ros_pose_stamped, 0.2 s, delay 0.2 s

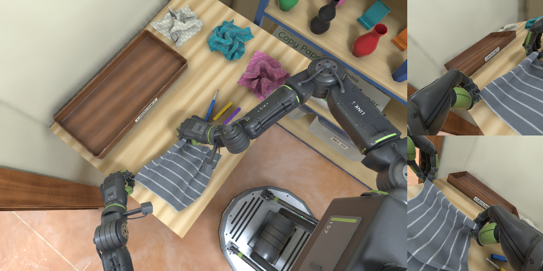R 541 -47 50, 17 15 -97, 98 8 18, 0, tips 15 44 122, 21 57 125, 4 54 124, -13 52 122, -27 53 109. L 601 159 55, 2 -32 -95, -89 43 -17, 0, tips 15 -43 123, 20 -55 125, 5 -49 124, -13 -47 122, -28 -50 109. Base. Camera 375 97 933, 14 -21 -97, -81 -59 1
right_pose: {position: {x: 0.5413, y: -0.0474, z: 0.0497}, orientation: {x: 0.668, y: 0.735, z: 0.112, w: 0.011}}
right_gripper: {position: 0.0000}
right_thumb: {thumb_x: 0.0155, thumb_y: 0.0440, thumb_z: 0.1221}
right_index: {index_x: 0.0206, index_y: 0.0568, index_z: 0.1251}
right_middle: {middle_x: 0.0040, middle_y: 0.0544, middle_z: 0.1239}
right_ring: {ring_x: -0.0126, ring_y: 0.0517, ring_z: 0.1219}
right_little: {little_x: -0.0273, little_y: 0.0532, little_z: 0.1094}
left_pose: {position: {x: 0.6011, y: 0.1589, z: 0.0550}, orientation: {x: 0.514, y: -0.842, z: 0.144, w: 0.073}}
left_gripper: {position: 0.0000}
left_thumb: {thumb_x: 0.0149, thumb_y: -0.0431, thumb_z: 0.1233}
left_index: {index_x: 0.0205, index_y: -0.0550, index_z: 0.1252}
left_middle: {middle_x: 0.0046, middle_y: -0.0489, middle_z: 0.1243}
left_ring: {ring_x: -0.0127, ring_y: -0.0473, ring_z: 0.1216}
left_little: {little_x: -0.0276, little_y: -0.0497, little_z: 0.1092}
base: {forward: 0.0000, left: 0.0000, turn_left: 0.000}

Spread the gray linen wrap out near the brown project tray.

right_gripper: {position: 0.0001}
right_thumb: {thumb_x: 0.0166, thumb_y: 0.0518, thumb_z: 0.1192}
right_index: {index_x: 0.0202, index_y: 0.0488, index_z: 0.1222}
right_middle: {middle_x: 0.0040, middle_y: 0.0537, middle_z: 0.1236}
right_ring: {ring_x: -0.0126, ring_y: 0.0516, ring_z: 0.1219}
right_little: {little_x: -0.0273, little_y: 0.0538, little_z: 0.1094}
left_pose: {position: {x: 0.6041, y: 0.1592, z: 0.0504}, orientation: {x: 0.498, y: -0.843, z: 0.198, w: 0.042}}
left_thumb: {thumb_x: 0.0164, thumb_y: -0.0536, thumb_z: 0.1198}
left_index: {index_x: 0.0201, index_y: -0.0484, index_z: 0.1229}
left_middle: {middle_x: 0.0039, middle_y: -0.0471, middle_z: 0.1233}
left_ring: {ring_x: -0.0126, ring_y: -0.0480, ring_z: 0.1218}
left_little: {little_x: -0.0275, little_y: -0.0496, little_z: 0.1092}
base: {forward: 0.0000, left: -0.0001, turn_left: 0.000}
